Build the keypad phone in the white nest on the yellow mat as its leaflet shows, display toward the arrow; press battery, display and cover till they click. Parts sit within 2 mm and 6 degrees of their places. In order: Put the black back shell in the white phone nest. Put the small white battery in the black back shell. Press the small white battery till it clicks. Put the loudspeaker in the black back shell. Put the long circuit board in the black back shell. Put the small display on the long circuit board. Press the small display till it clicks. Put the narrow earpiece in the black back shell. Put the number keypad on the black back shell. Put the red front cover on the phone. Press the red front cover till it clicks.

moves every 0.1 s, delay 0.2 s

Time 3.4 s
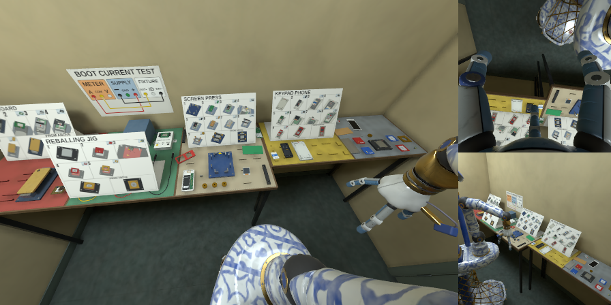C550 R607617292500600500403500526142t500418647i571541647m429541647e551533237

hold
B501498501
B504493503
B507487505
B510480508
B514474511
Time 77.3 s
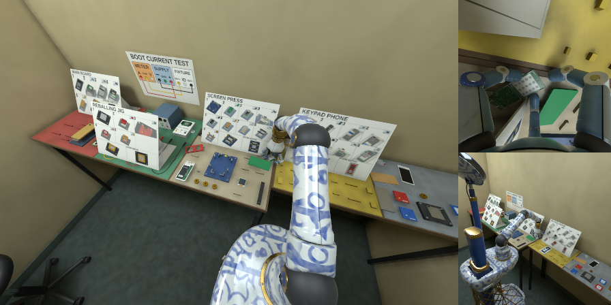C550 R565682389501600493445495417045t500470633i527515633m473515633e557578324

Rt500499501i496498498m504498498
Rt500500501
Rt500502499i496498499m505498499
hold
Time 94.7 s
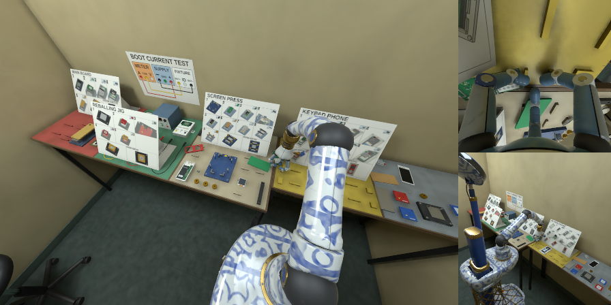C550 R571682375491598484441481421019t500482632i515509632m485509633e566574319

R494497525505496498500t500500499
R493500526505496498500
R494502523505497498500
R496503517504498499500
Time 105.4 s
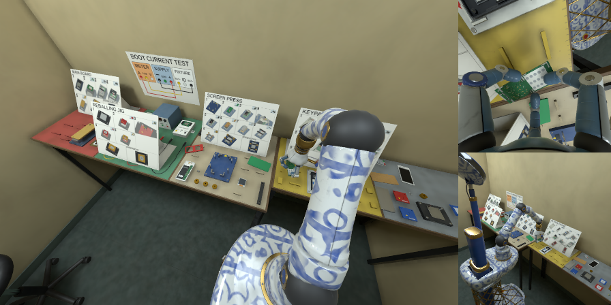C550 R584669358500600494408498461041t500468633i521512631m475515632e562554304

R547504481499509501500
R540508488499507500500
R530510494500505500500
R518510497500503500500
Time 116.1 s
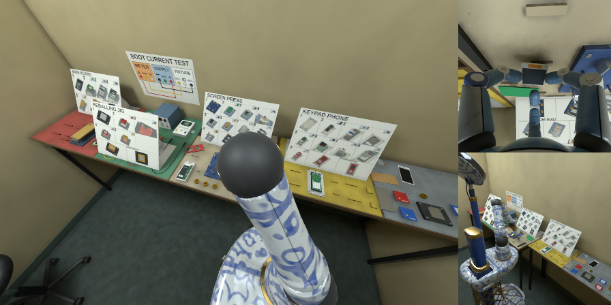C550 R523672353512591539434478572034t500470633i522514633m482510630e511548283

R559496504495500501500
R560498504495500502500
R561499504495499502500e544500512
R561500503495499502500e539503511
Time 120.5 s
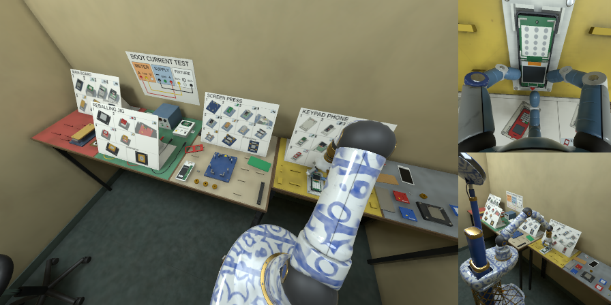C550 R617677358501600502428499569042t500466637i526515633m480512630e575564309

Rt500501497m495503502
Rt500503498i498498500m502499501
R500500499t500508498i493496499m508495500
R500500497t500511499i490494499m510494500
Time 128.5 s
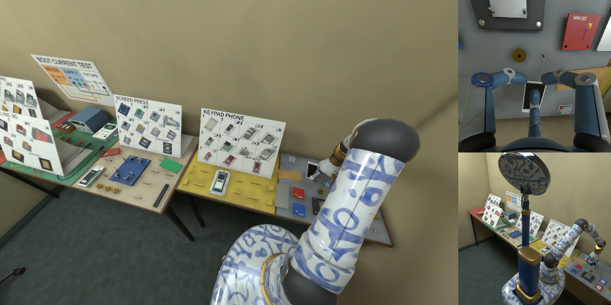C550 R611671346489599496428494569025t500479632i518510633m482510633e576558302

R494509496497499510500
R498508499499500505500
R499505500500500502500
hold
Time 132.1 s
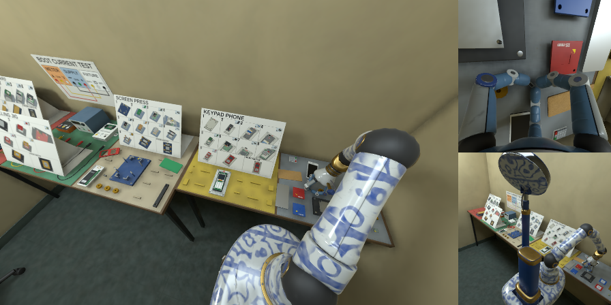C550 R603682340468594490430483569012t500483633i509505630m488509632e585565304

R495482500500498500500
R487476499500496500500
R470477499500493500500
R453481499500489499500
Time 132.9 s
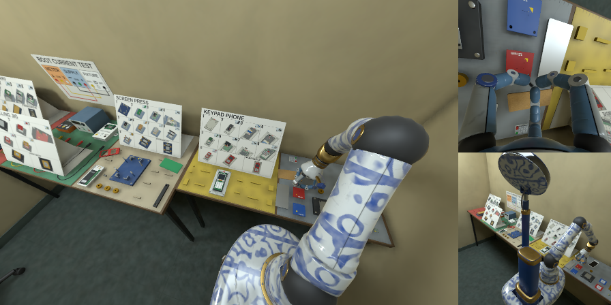C550 R578668340472595485416484552013t500483633i510505631m487508633e568552298

R439500506500485500500
R439500507500484500500
R439500509499485500500
R440500511499485500500
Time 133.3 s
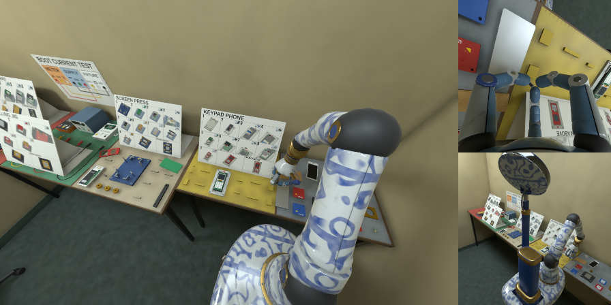C550 R551668342478595480406485531013t500483633i510505631m487508633e556550300

R440500513499485501500
R440500514500484501500
R440500516500485501500
R441500517499485501500e470518518
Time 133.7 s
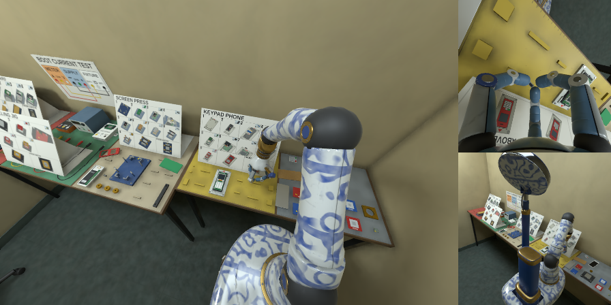C550 R529668347483595474402486512013t500483633i510505631m487508633e549552304

R444502518499486502500e471522519
R449504518499487502500e474525518
R459507516499489502500
R470509512500492501500t500504498i499500500m502496498
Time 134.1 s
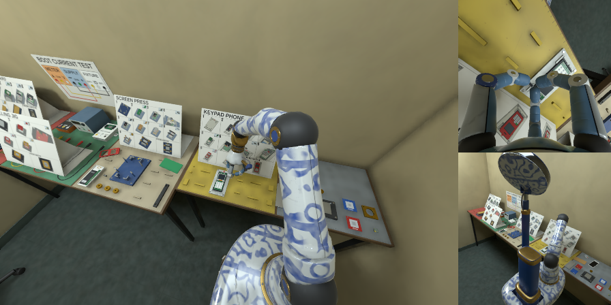C550 R504669354488594469402484490013t500483633i510505631m487508633e536560312

R482510507500495501500m502495498
R491509503
R497505502t500503498m502496498
hold
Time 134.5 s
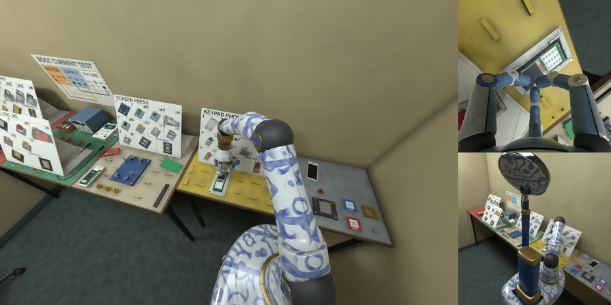C550 R492673359491594466403483480012t500483633i509505631m487508633e528571318

Ri501501500
hold
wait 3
R502504501501501500500
R503508503501502500500
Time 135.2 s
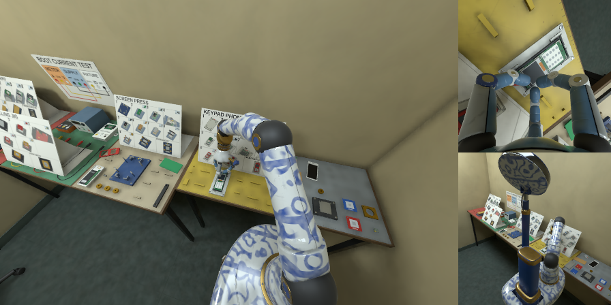C550 R492673359490594467403483480013t500483633i510506631m487508633e528571318

R503509504
R502507503500501500500
R501505501
R501504500
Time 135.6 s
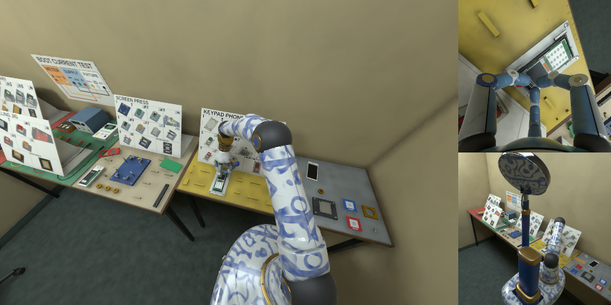C550 R493676360490594468403483482013t500483633i510506631m487508633e528572319

R500502500
hold
hold
hold
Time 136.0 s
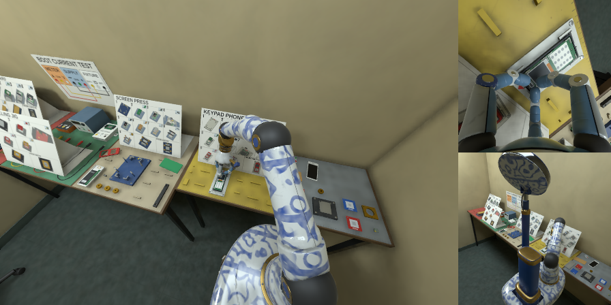C550 R493678360489594468403483482013t500484633i510506631m487509633e528573320

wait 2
Rt500501500m501498499
R500499500t500500499m501500500
Rt500499500i501501500m499501500
Rt500498500i502501500m498501500
Rt500497500i503502500m497501500
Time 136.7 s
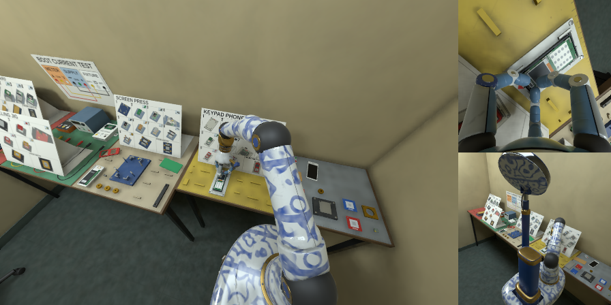C550 R493678360489594468403483482013t500483633i510506631m487509633e528573320

Ri505503501m497501500
R500498500t500499500
R500495500i504502501
R500493500
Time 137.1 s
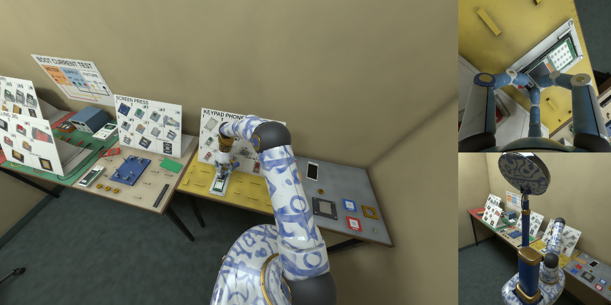C550 R493678360489594468403483482019t500481633i513508631m485510633e528573320

R500493500
R500495500
hold
hold
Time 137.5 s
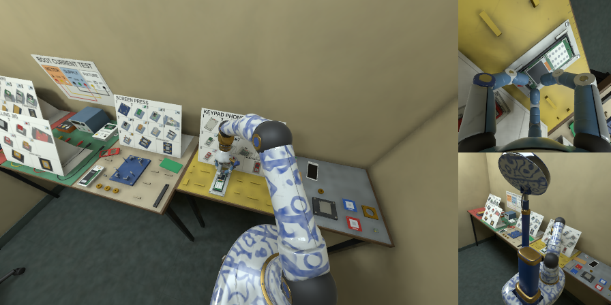C550 R493675360489594468403483482022t500481633i516510632m484510633e529572319

hold
R501491499t500495500i505503501m495502500
R502480499t500489501i509505501m490505500
R505466496t500487502i512507502m488506501
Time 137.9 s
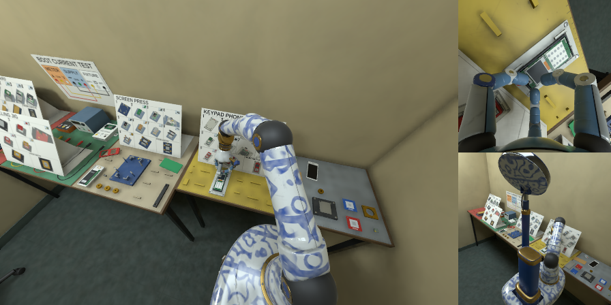C550 R493674360489594468403483482023t500481633i517510632m483510633e529572319

R509455494501500500500t500490501m491505501
R520453487502500500500
R532458481503499499500
R544470477504499498500
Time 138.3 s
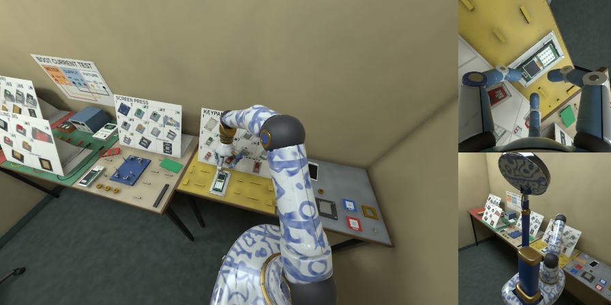C550 R496659358489595470403483482048t500468634i528516634m472516634e531563313

R552483476506499498500
R558493478507498498500
R560498482507498497500
R561500487507498497500
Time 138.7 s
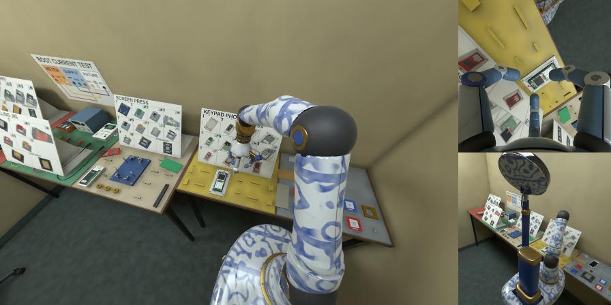C550 R519648348491597479403487479051t500466634i529517634m471516634e543545294

R561500491507498497500
R561499496508498497500
R562499501508498496500
R561500508508498496500e510498495
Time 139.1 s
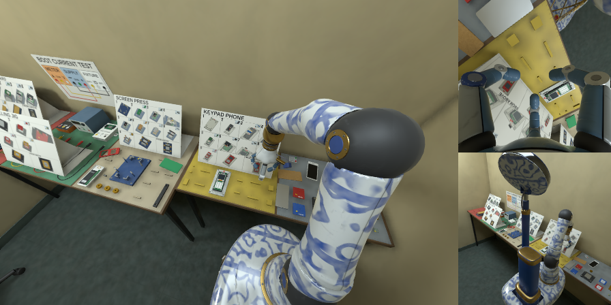C550 R542648344495599489403492476051t500466634i529517634m471516634e548540286

R558501516507498497500e511502504
R555500524506499497500
R553501531505499498500
R546504539504499498500
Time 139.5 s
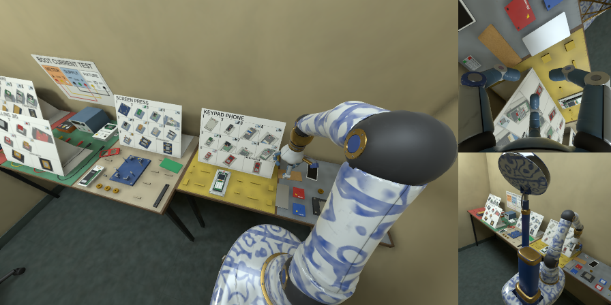C550 R568648349499600499404499472051t500466634i529517634m471516634e554539283

R540510545
R531520547
R524531546
R515540537
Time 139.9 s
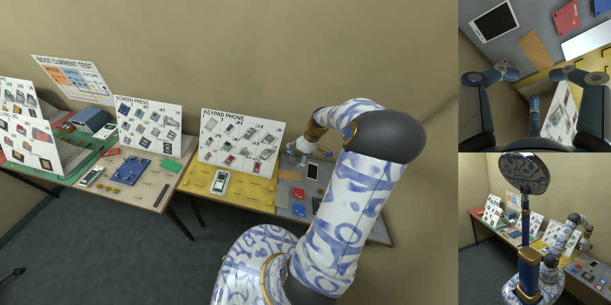C550 R587651366500600503404501472051t500466634i529517634m471516634e562547295

R508544528
R504542518
R501536510
R499525504
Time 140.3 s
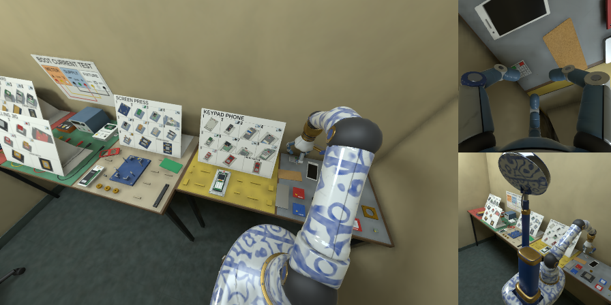C550 R593667380501600503404501472051t500466634i529517634m471516634e569563310

R499515501
R499507500
hold
hold
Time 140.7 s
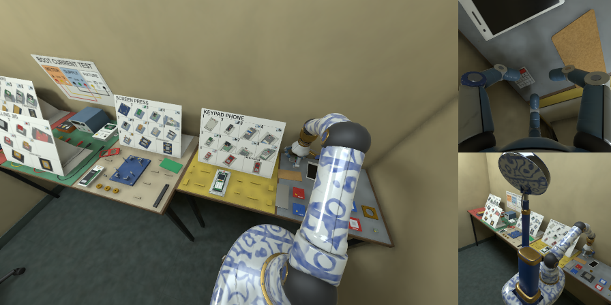C550 R593677382501600504404502472051t500466634i529517634m471516634e571570315

hold
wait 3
R502504504500501500500
R504509508
R503511508499501501500
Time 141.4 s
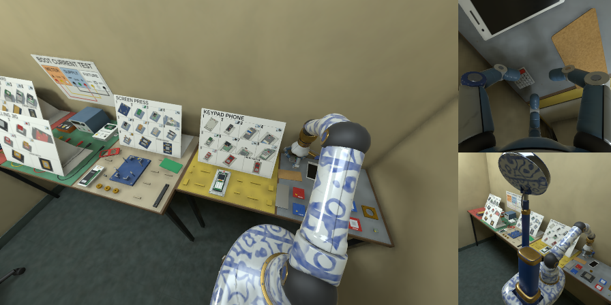C550 R593677382501600504404502472051t500466634i529517634m471516634e571570315

R502510504
R501507502
R501505501
hold
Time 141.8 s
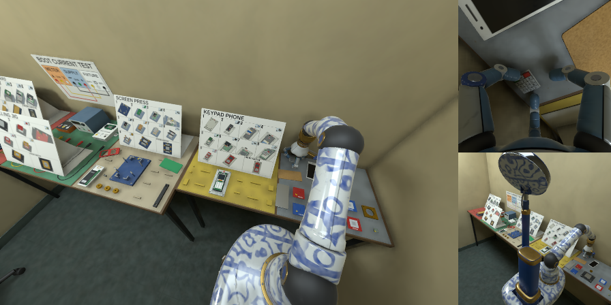C550 R595681384500600503404501473051t500466634i529517634m471516634e572575318

hold
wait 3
R500501499t500506498i496497498m504498498
hold
Rt500505499m504498499
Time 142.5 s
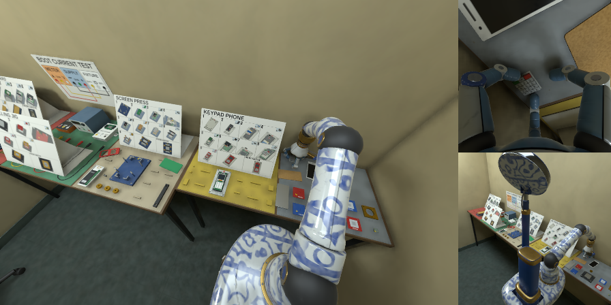C550 R595682385500600503404501473051t500466634i529517634m471516634e572576319

Rt500501500i496498500m504497500
Rt500496501i496498500m500499500
Ri498499500m501499499
Rt500499500i498499498m503498498
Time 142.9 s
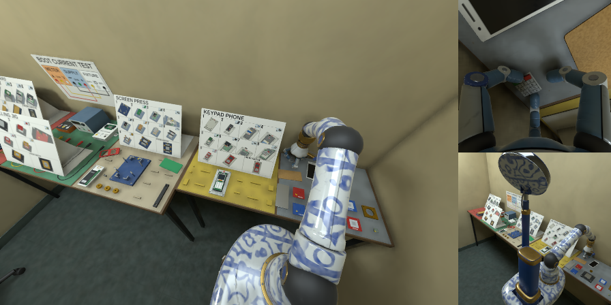C550 R595683384500600503404501473041t500471633i524514633m475515633e572576318

Rt500505498i495497498m507496498
hold
Rt500500499i500500501m500499500
R500498499t500502499i499500500m502497498
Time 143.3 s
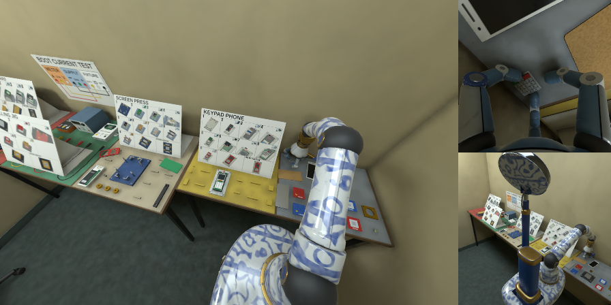C550 R595683384500600503404501473039t500469633i522512631m477514632e572576319

R500494499
R499491498t500503499i498499499m503496498
R499488497e494491496
R499482496
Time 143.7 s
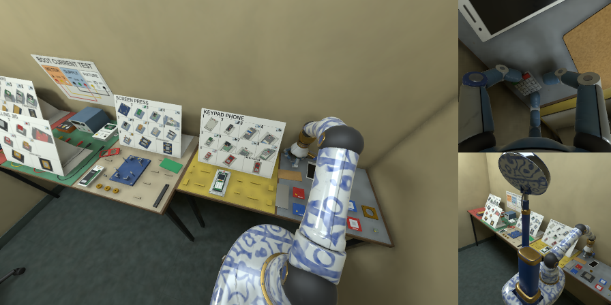C550 R595681384500600503404501473037t500469633i519511631m478514632e572574318

R499474494
R497468487500500500500
R495464479
R490466467
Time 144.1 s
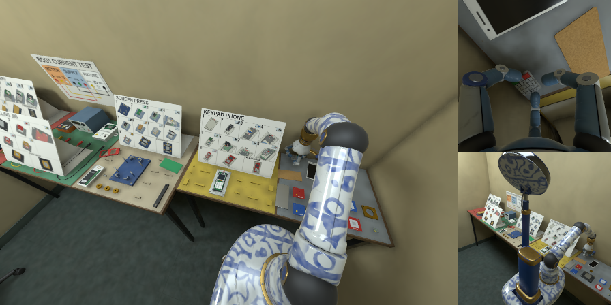C550 R594674382500600503404501473036t500469633i518510631m478514632e570569315

R483471457
R475480452
R468489452499498500500
R460495456499491500500
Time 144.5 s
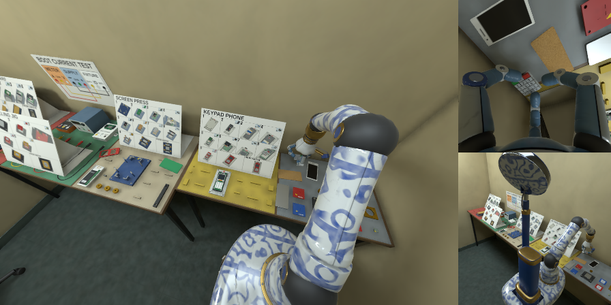C550 R590660369501600504404502473036t500469633i518510631m478514632e566554302

R453498460498484500500
R447500465498478500500
R442500470498473500500
R440499476498470500500m502495498
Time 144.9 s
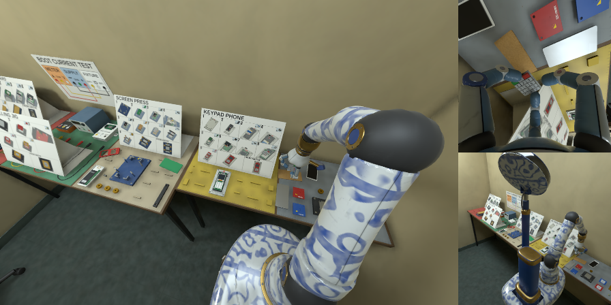C550 R573657350501600504408502462036t500469633i518510631m478514632e558542287

R438500480498468501500
R438500486499466501500
R438500491499465501500
R437500496499464501500
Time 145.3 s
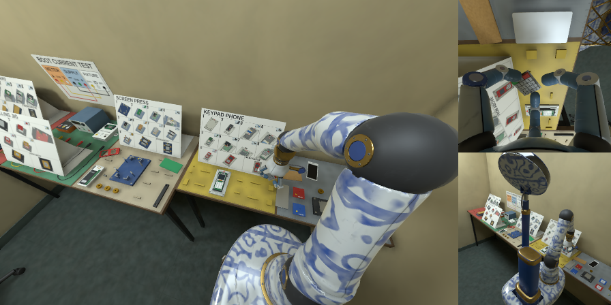C550 R548657339500600503432502427036t500468633i518510631m477514632e551538279

R437500500499464501500e485506513
R436501505499465502500e484509520
R439504509499468502500
R445514512500473502500
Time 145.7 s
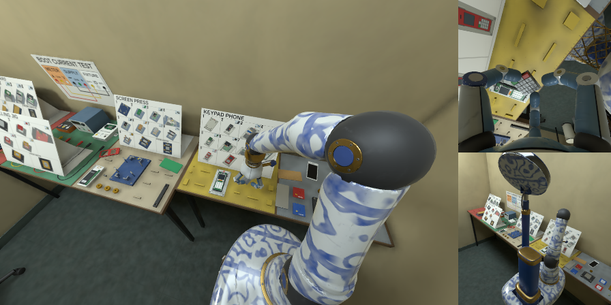C550 R521657337499600501479501402036t500468633i518510631m477513632e544539282

R454525514500479502500
R470530511500487501500
R485530506501494501500
R494524502
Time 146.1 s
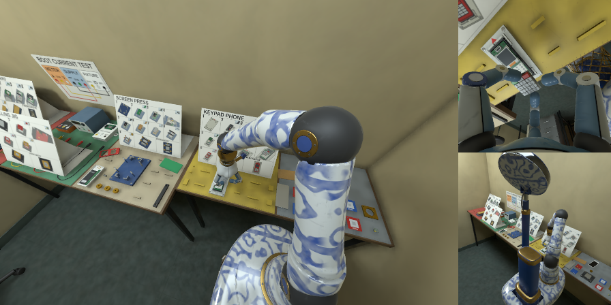C550 R498663342498600499520499402037t500468633i518510631m477513632e537546295

R498515501501499501500
R500507500
hold
R501500500
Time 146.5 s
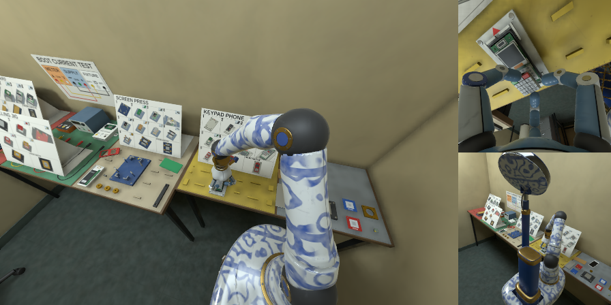C550 R493673343497600499526500403037t500468633i518510631m477513632e534552303

hold
hold
hold
hold
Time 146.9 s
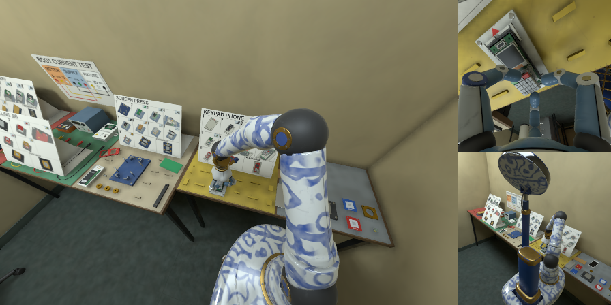C550 R493673344497600500526500403037t500468633i518510631m477513632e534552303

R499504499501502499500
R499509498501503499500
R499511498501502499500
R500510499
R500507499500501500500
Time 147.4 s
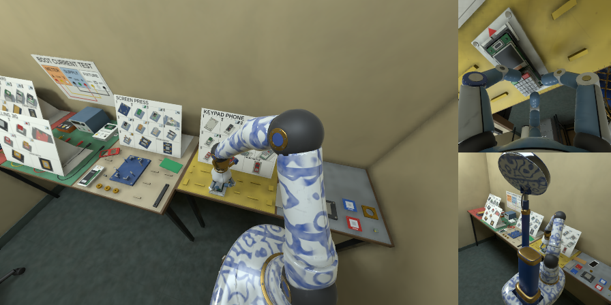C550 R493676343498600501523501403037t500468633i518510631m477513632e533553303

R500504499
R500502500
R500501500
hold
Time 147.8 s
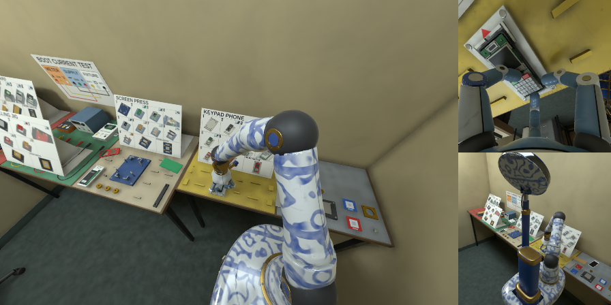C550 R493678343498600501522501402037t500468633i518510631m477514632e531554305

hold
hold
hold
hold
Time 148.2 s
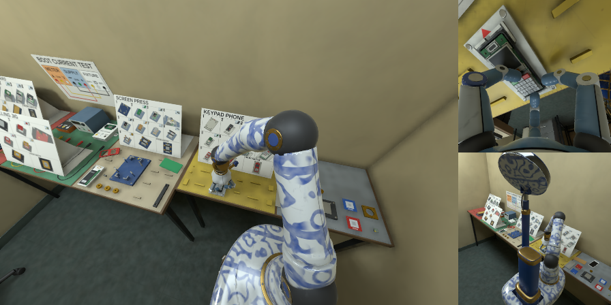C550 R493678343498600501522501402037t500468633i518510631m477514632e531554305

Rm502496499
R500501500t500501499m501498499
Rt500500501m500500499
Rt500499501i501501500m499500500
R500500500t500498503i502501500m498501500
R500499500t500497503i503502500m498501500
